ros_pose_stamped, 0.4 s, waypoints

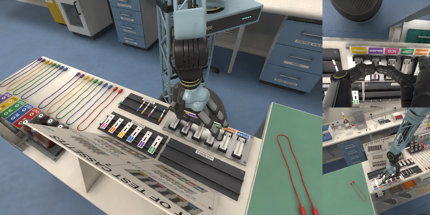R 485 -310 30, 6 4 -100, 80 60 7, 0, tips 0 -13 158, 30 116 164, 0 9 160, -30 116 164. Camera 818 -538 565, -62 22 -75, 40 92 -5
pose: {position: {x: 0.4845, y: -0.3103, z: 0.0297}, orientation: {x: 0.446, y: 0.894, z: 0.032, w: 0.018}}
gripper: {position: 0.0000}
thumb: {thumb_x: 0.0000, thumb_y: -0.0127, thumb_z: 0.1578}
index: {index_x: 0.0303, index_y: 0.1157, index_z: 0.1644}
middle: {middle_x: 0.0000, middle_y: 0.0087, middle_z: 0.1600}
ring: {ring_x: -0.0303, ring_y: 0.1156, ring_z: 0.1645}

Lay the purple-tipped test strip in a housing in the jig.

pose: {position: {x: 0.4850, y: -0.3103, z: 0.0238}, orientation: {x: 0.446, y: 0.894, z: 0.032, w: 0.019}}
thumb: {thumb_x: 0.0000, thumb_y: -0.0114, thumb_z: 0.1573}
index: {index_x: 0.0303, index_y: 0.1161, index_z: 0.1638}
middle: {middle_x: 0.0000, middle_y: 0.0062, middle_z: 0.1588}
ring: {ring_x: -0.0303, ring_y: 0.1163, ring_z: 0.1638}
